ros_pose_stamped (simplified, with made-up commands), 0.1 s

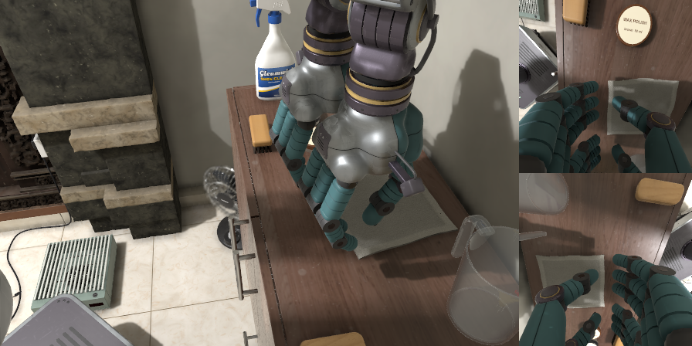R 568 -547 90, 1 0 -100, -80 60 -1, 29, tips 0 -30 231, 37 27 234, 0 27 234, -37 27 234. L 657 -425 84, 0 1 -100, 80 -60 0, 29, tips 0 30 232, 37 -27 235, 0 -27 235, -37 -27 235. Camera 97 -714 631, 58 46 -67, 59 -81 -4
right_pose: {position: {x: 0.5681, y: -0.5468, z: 0.0902}, orientation: {x: -0.448, y: 0.894, z: -0.002, w: 0.005}}
right_gripper: {position: 0.0294}
right_thumb: {thumb_x: 0.0000, thumb_y: -0.0302, thumb_z: 0.2314}
right_index: {index_x: 0.0368, index_y: 0.0275, index_z: 0.2344}
right_middle: {middle_x: 0.0000, middle_y: 0.0275, middle_z: 0.2344}
right_ring: {ring_x: -0.0368, ring_y: 0.0275, ring_z: 0.2344}
left_pose: {position: {x: 0.6572, y: -0.4250, z: 0.0840}, orientation: {x: -0.895, y: -0.447, z: -0.002, w: 0.004}}
left_gripper: {position: 0.0287}
left_thumb: {thumb_x: 0.0000, thumb_y: 0.0297, thumb_z: 0.2315}
left_index: {index_x: 0.0368, index_y: -0.0273, index_z: 0.2345}
left_middle: {middle_x: 0.0000, middle_y: -0.0273, middle_z: 0.2345}
left_ring: {ring_x: -0.0368, ring_y: -0.0273, ring_z: 0.2345}

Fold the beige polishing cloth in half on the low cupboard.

right_pose: {position: {x: 0.5704, y: -0.5485, z: 0.0864}, orientation: {x: -0.448, y: 0.894, z: -0.002, w: 0.005}}
right_gripper: {position: 0.0299}
right_thumb: {thumb_x: 0.0000, thumb_y: -0.0313, thumb_z: 0.2319}
right_index: {index_x: 0.0369, index_y: 0.0274, index_z: 0.2348}
right_middle: {middle_x: 0.0000, middle_y: 0.0274, middle_z: 0.2349}
right_ring: {ring_x: -0.0369, ring_y: 0.0274, ring_z: 0.2349}
left_pose: {position: {x: 0.6593, y: -0.4268, z: 0.0803}, orientation: {x: -0.894, y: -0.449, z: -0.003, w: 0.002}}
left_gripper: {position: 0.0295}
left_thumb: {thumb_x: 0.0000, thumb_y: 0.0302, thumb_z: 0.2317}
left_index: {index_x: 0.0369, index_y: -0.0281, index_z: 0.2342}
left_middle: {middle_x: 0.0000, middle_y: -0.0281, middle_z: 0.2342}
left_ring: {ring_x: -0.0369, ring_y: -0.0281, ring_z: 0.2342}
